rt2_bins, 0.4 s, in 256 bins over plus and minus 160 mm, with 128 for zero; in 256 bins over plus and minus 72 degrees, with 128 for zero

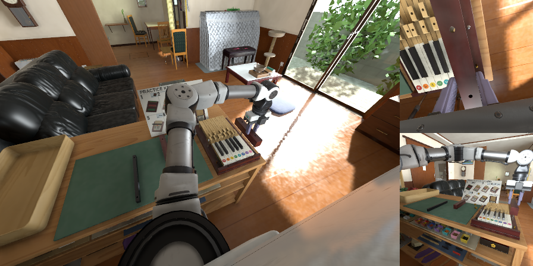R 601 -456 172, -1 1 -100, -1 -100 -1, 34. Base. Camera 245 -30 661, 65 -25 -72, -37 -93 0

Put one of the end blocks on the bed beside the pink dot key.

0 128 113 117 128 128 128 254 128 128 128
